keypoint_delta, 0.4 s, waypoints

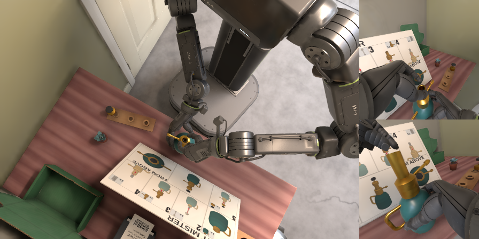R 15 1062 87, 24 54 -81, -96 0 -29, 68, tips 13 -3 105, 18 77 106, 4 78 106, -10 77 103, -24 76 92. L 18 929 87, -38 81 45, 78 2 63, 13, tips 13 -21 105, 12 -57 106, 6 -36 60, -9 -34 55, -18 -32 49. Base. Camera 1106, 0 99 16, 100 0 0

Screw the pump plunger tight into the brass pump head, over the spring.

R499501500487500497515501505t502545496i499474497m499486498r501493500l500500500 L500474500497500497504500502t500500500i500500500m500500500r500500500l500500500 B500500500
